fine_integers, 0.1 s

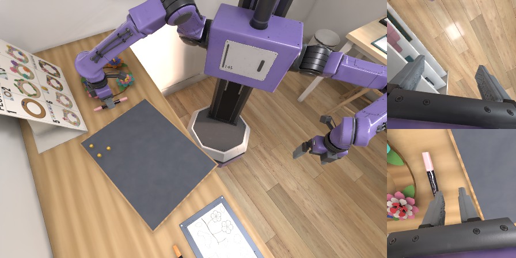R 418 -492 67, 0 0 -100, 65 76 -1, 28. L 402 328 90, 0 1 -100, -11 99 1, 94. Base. Camera 782 -47 739, -47 -10 -88, -30 95 6
41781,-49169,6710,-10899,-29434,82,2783,40213,32787,8950,1683,-31338,-83,9400,0,0,0

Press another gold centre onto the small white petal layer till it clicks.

48644,-47405,6600,-10914,-29479,-20,2783,40216,32782,8922,1684,-31331,-80,9400,9,0,2
